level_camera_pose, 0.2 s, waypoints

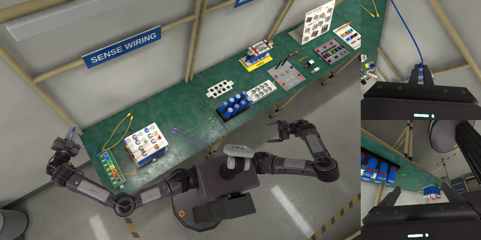R 664 1275 518, -66 74 9, -13 0 -99, 110. L -468 1033 403, 3 25 97, -76 -63 19, 11. Base. Camera 1560, 6 91 42, 100 -7 0
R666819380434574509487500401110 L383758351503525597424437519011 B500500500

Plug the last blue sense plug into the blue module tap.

R666819379434574509487500401110 L378757345501528596428433520000
